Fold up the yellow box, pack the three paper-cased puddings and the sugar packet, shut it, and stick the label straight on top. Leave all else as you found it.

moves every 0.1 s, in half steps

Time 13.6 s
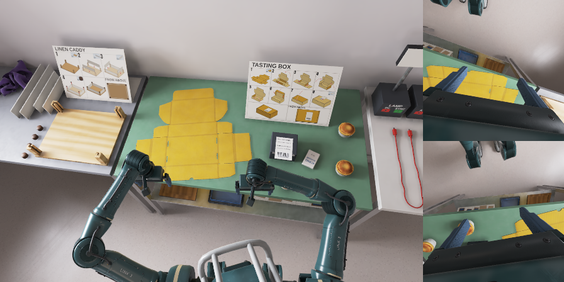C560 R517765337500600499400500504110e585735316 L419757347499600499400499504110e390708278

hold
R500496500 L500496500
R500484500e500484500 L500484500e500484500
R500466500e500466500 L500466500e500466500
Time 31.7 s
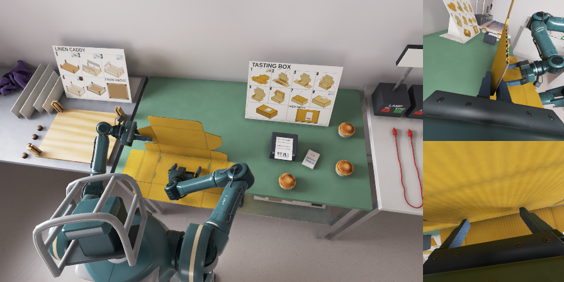C560 R443804386514562577401500517110e505741346 L405772407595529489488502401012e342785346

L485518409563514496500
L485532413562512495500
L488538423557510496500
L494526453536506496500
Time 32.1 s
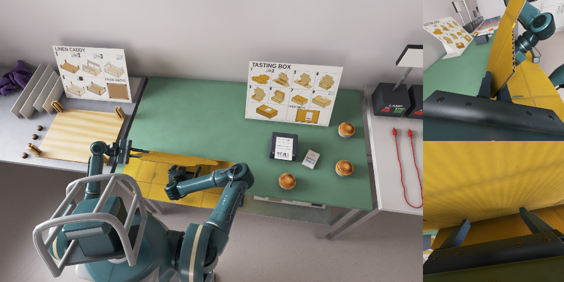C560 R443804386514562577401500517110e505741346 L402778388595530495481548414012e335795326

L499504491507504498500
R502522494 L502480541470500502500
L496464580440494506500
L472468592438492507500
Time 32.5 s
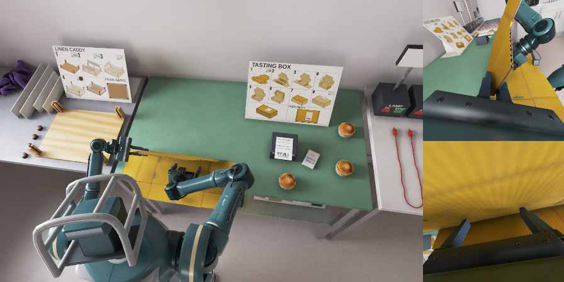C560 R443804386514562577401500517110e505741346 L402774395595529491482533407012e336792334

L447478587447492506500
L428488580456492505500
L423494565463492503500
L438500505480484503500
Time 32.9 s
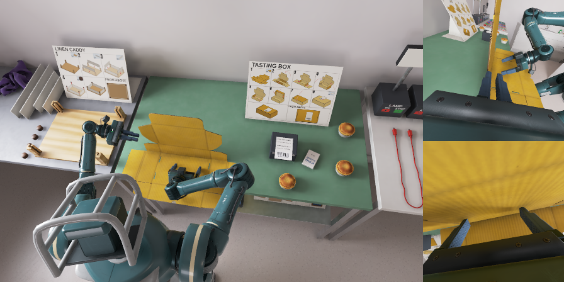C560 R443804386514562577401500517110e505741346 L387771412595528486486498401011e333779348

L458506442498476506500
R502514494486500503500 L471512404507474505500
R502502494473500505500 L479518396508472501500
R503498497461500507500 L492530395507474492500e492560350
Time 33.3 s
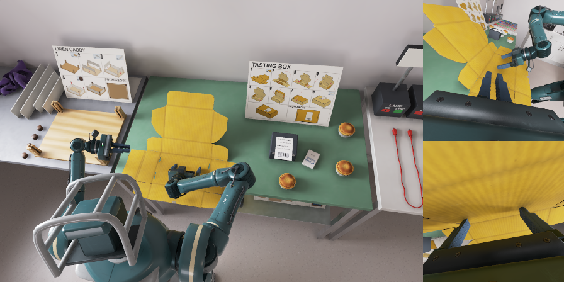C560 R444804386513569571401500517110e507739345 L380773394595531506506499400011e323790324

R501500498454500509500 L507540394506476485500e524558343
R498504499452500510500 L517546396504478482500e547546334
R499504497450500509500 L518550398505478481500
R499502497450500509500 L520552401506478479500
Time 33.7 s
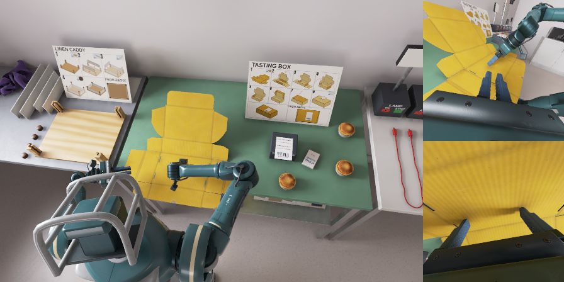C560 R444805386508590542402500517110e510735345 L383782371595518524524501403011e331800288

R499502497450500509500 L520552401505480481500
R499502497450500509500 L520550401505480481500
R500502496452500508500 L520550401505478481500
R498506495466500506500 L513534430503484486500e560452407
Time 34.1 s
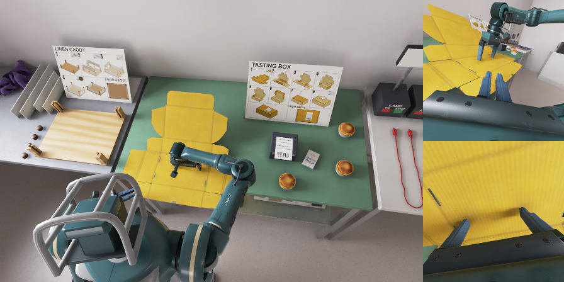C560 R444805385501600506402500517110e507735346 L387793349591502541541500409011e352792253

R499516497 L504514472e514478467
R500524500
R500526500
R500530500
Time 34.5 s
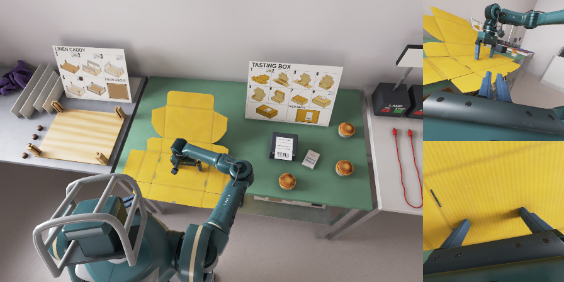C560 R443806385500600500402500518110e506736346 L387795345590500543543500410011e354789249

hold
hold
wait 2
L500502504
L500502506
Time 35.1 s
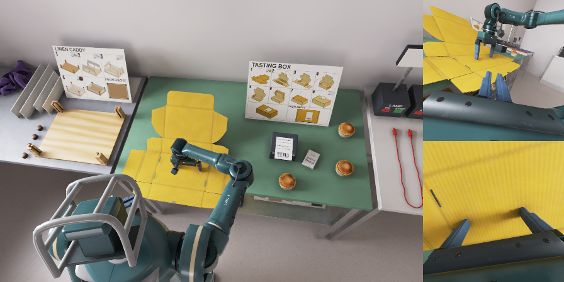C560 R443806385500600500402500518110e506736346 L388795345590500543543500410011e354790249

hold
hold
L515550495500502500488
L533594493e508504503
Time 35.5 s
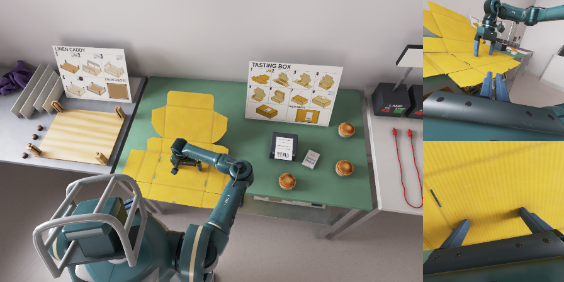C560 R443806385500600500402500518110e506736346 L390802344591500542542500409003e355790249

L547584511500494500500e507504505
L557550532499484502500e505502504
L558512539499478502500e501496496
L550478538497480501500e507496494
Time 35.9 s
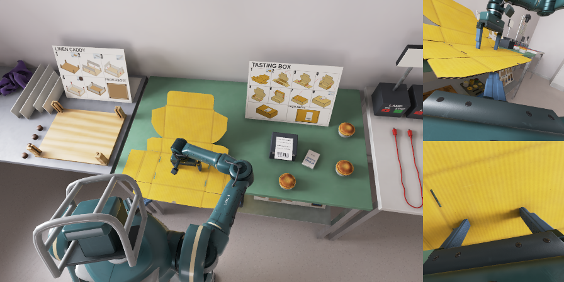C560 R443806385500600500402500517110e506736346 L402810350585500552552500415000e356790250

L530444528498494499500e492502504
L513422522499512502500e462512522
L509420533493524514500e429532565
L514430550486530527500e415548614
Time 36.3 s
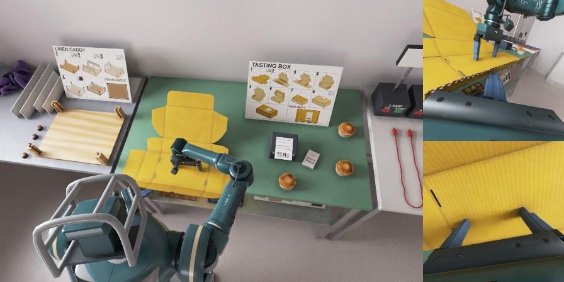C560 R443806385500600500402500518110e506736346 L405796357590510543543500410000e348794256

L518454566485528535500e425550658
L518478579485524539500e447538679
L517508587487516536500
L514524584492508527500
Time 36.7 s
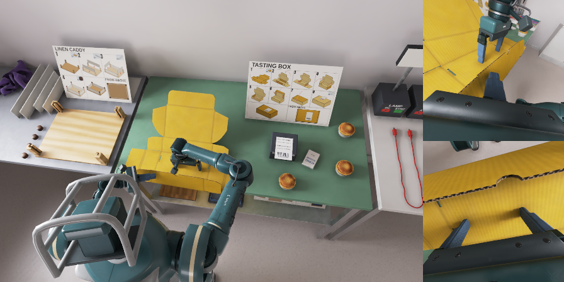C560 R443806386500600501402500519110e506736346 L409794373589539525527500404000e335802291

L510522555497502514500
L499506521
L472488490501500496500
L443470470502504494500
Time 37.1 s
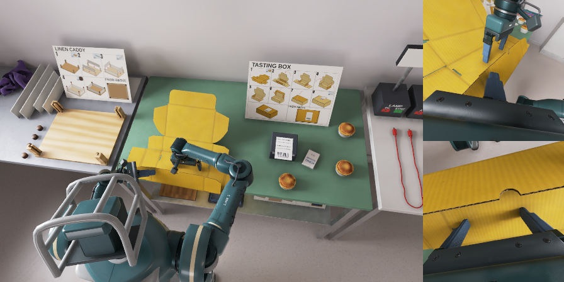C560 R443806386500600501402500519110e506736347 L405792374588540524526500403000e334801299

L431474455501506496500
L431486449501510498500
L432504441500512500500
L439518439499514504500e472476436
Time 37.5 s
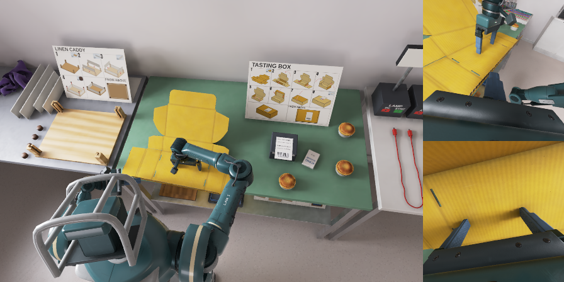C560 R443806386500600501402500519110e506736347 L390790362590540517519501402000e324796287

L463518461e487486461
hold
L498504499498502499500
hold
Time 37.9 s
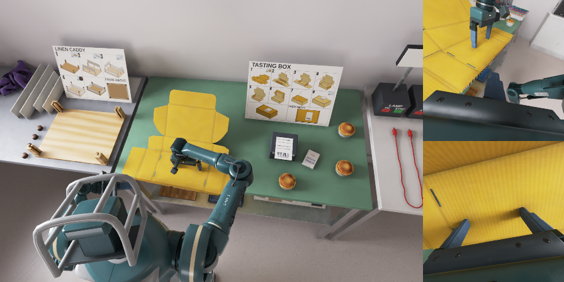C560 R443806386500600501402500519110e506736347 L388791359590541514515500401000e322795283

hold
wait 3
L500504500
hold
hold
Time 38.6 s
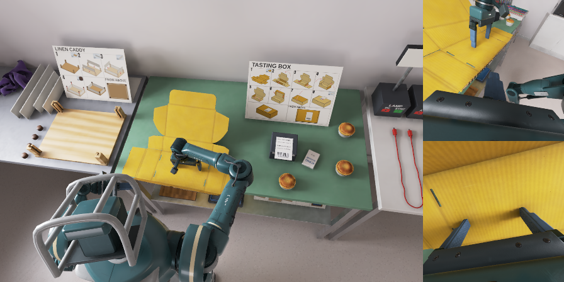C560 R443806386500600501402500519110e506736347 L387791358590541514515500401000e322795282

hold
L496530518499512504500
L489554534500524506500
L493532553500524504500
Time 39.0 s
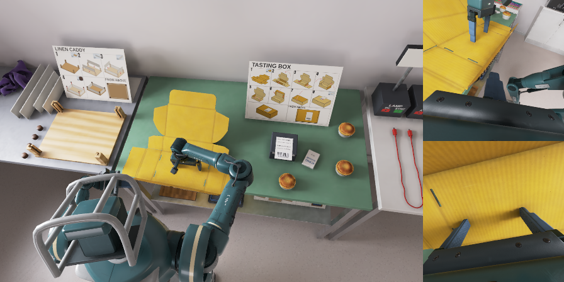C560 R443806386500600501402500519110e506736347 L386798363590543504504500400000e320795289

L505494562499518502500
L524476562499516502500
L541472556499518502500e523498600
L560476539500520500500
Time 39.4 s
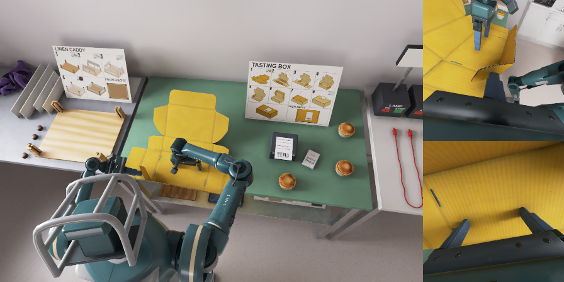C560 R443806386500600501402500519110e506736347 L393793375589544491490500401000e322794311

L571484520500520500500
L575494498500518500500
L570500483500514500500
L543502486
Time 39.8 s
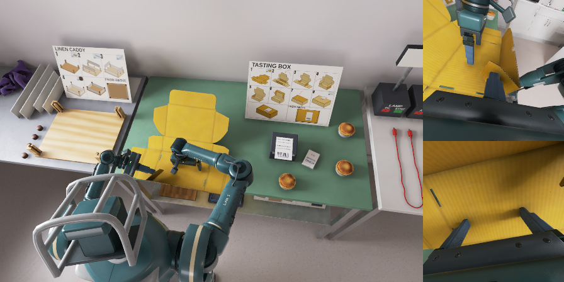C560 R443806386500600501402500519110e506736347 L408792374587544479477500403000e330795322

L510500502
L465494536503500510500
L432488569505500521500
L424484585506500525500
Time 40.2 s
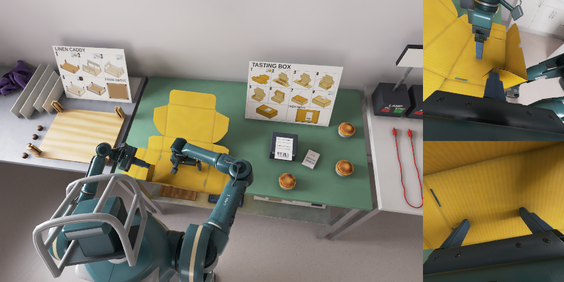C560 R443806386500600501402500519110e506736347 L399790384582553481477500403000e328791329

L432488592506500525500
L451498603506502524500
L468506614506502524500
L478510618506502524500
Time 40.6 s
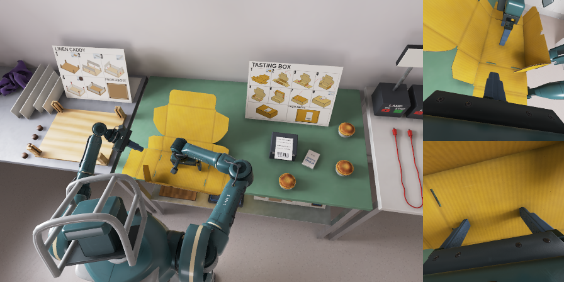C560 R443806386500600501402500519110e506736347 L388789407571568482476500403000e329778347

L483514615506502524500
L493522604505502517500
L503532591505502510500
L516538568
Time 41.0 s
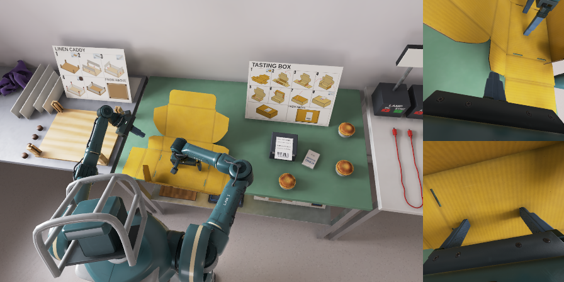C560 R443806386500600501402500519110e506736347 L387794428563575483473500404000e340763363

L526540544501500498500
L531542533498500493500
L535536515498500489500
L542522490495502483500
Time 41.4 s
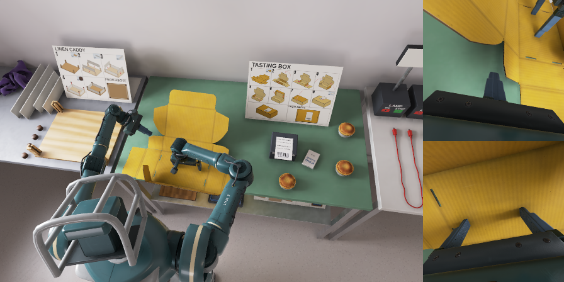C560 R443806386500600501402500519110e506736347 L394801432568571481473500404000e352755369

L533508469495502483500
L513492454495500483500
L501476445495496485500
L510460440495492485500
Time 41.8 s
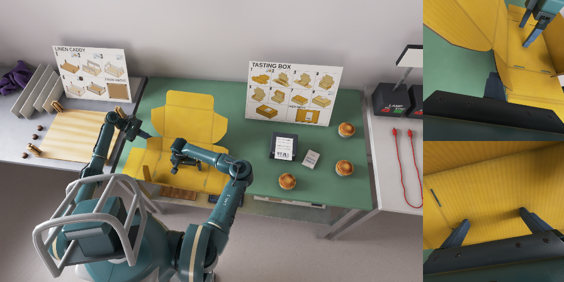C560 R443806386500600501402500518110e506736346 L397797422576561480475501403000e345768361

L530456441496492488500
L555460448496496492500
L572472461
L582490475
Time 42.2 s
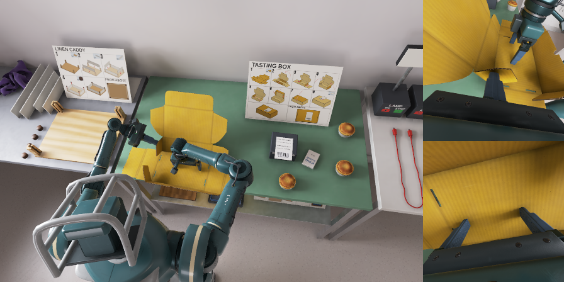C560 R443806386500600501402500518110e506736347 L409789411580558482478500403000e343778353

L569502485
L536502494
L498494499
L464472499
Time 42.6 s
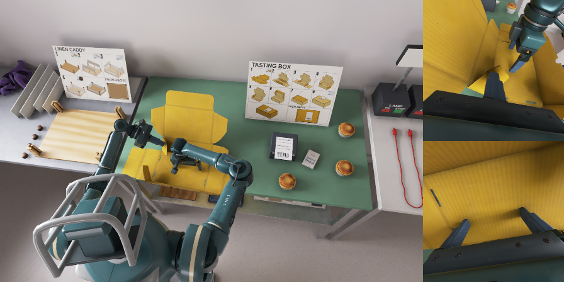C560 R443806386500600501402500518110e506736347 L414788410580557482477500403000e347779353

L443456498
L439450499
L451462499
L476482502
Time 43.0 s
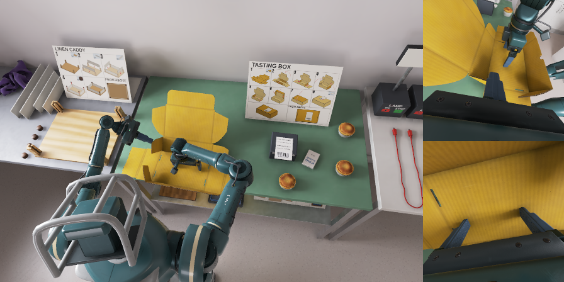C560 R443806386500600501402500518110e506736347 L403778409580557482478500403000e340777353

hold
L501502503
hold
hold
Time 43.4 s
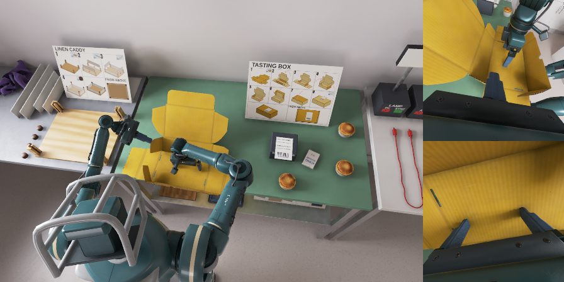C560 R443806386500600501402500518110e506736347 L403778409580557482477500403000e340776353

Re502532494
Re504556489
Re501570485
Re498576482
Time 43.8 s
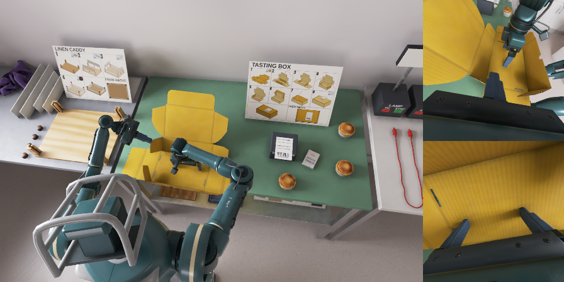C560 R443806386500600501402500518110e506744345 L403778409580557482477500403000e340776353

Re492578480
Re489578477
Re486576475
Re480574473
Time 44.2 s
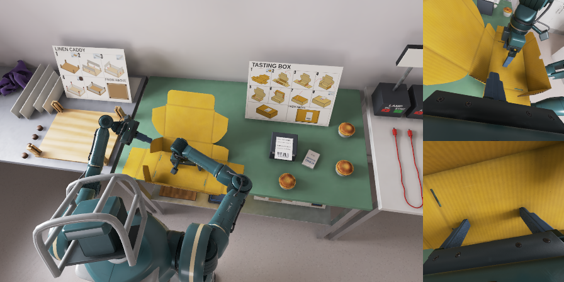C560 R443806386500600501402500518110e504758342 L403778409580557482477500403000e340776353

Re476572472
Re472568471
Re474560473
R502530494
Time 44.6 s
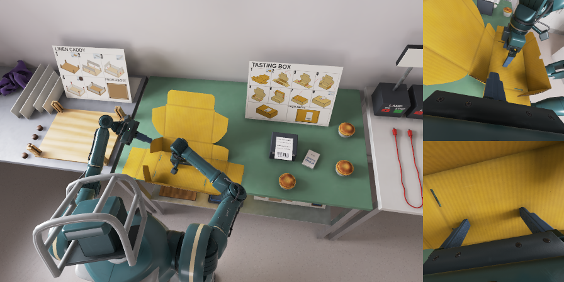C560 R443806386500600501402500518110e498770337 L403778409580557482477500403000e340776353

hold
hold
R503490497497498501460e514480507 L501502503500500500540
R507448498497498501460e530442524 L503500499501502503540
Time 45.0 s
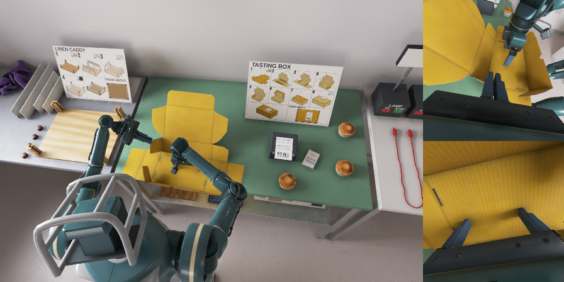C560 R444804385500600499402500517100e498769338 L403779409580557481477500403008e340777353

R517406495500504504460e547412528 L511492476508508518540e489486507
R526398482497512508460e558406515 L517486453517514534540e474470512
R534426472492526516460e569430491 L523484444519516541540e469456521
R537458464487536525460e576462468 L523486444518518543540e475446527
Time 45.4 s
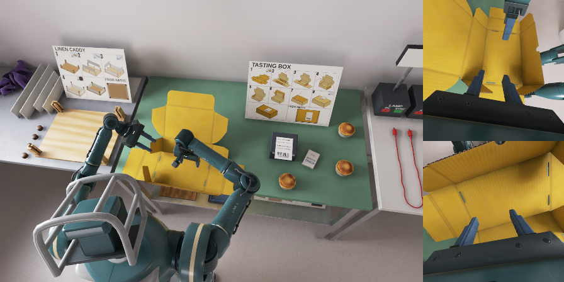C560 R449786381490599496405492531064e511751340 L407775400561577482467504406044e335771356

R537476463484542531460e573492452 L524490441519518541540e486442531
R537482464484542531460 L528492436519518541540e497440531
R536486466484542531460 L533502427517518540540e507438533
R536486466485542529460 L541512419518518539540e519434535
